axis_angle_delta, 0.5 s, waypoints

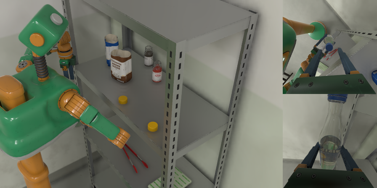R 238 130 892, 19 93 -31, 98 -20 1, 64. L 240 124 1065, 1 1 -100, 79 62 1, 56. Camera -415 -979 1908, 58 56 -60, 69 -72 -1

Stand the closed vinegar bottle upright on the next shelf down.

right position: 0.0 0.0 -8.4; rotation: 0.90 -0.42 0.13 0.1; gripper: 5.4
left position: 0.0 0.0 -8.6
